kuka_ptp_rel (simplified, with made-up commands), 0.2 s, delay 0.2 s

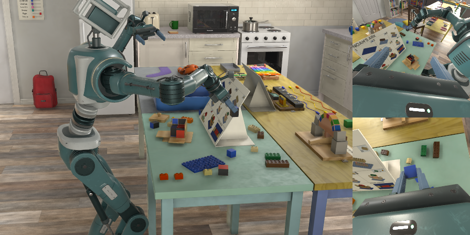R joints 99 68 -96 115 -121 68 62, 537 -324 221, 64 -9 -77, -14 -99 -1, 29. L joints 45 58 5 113 -55 88 -28, 374 234 436, 21 -91 -36, -98 -19 -9, 110. Torso joints 386. Base. Camera -368 -1912 797, 36 88 -32, 93 -37 1

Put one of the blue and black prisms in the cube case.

R: PTP_REL {A1 0.03, A2 -0.07, A3 0.01, A4 0.03, A5 -0.02, A6 0.09, A7 0.07}
R: GRIP(22.7)
L: PTP_REL {A1 -0.14, A2 0.01, A3 0.15, A4 -0.05, A5 0.05, A6 0.05, A7 -0.08}
SET_base({forward -29.5, left 28.4, turn_left -2.29})
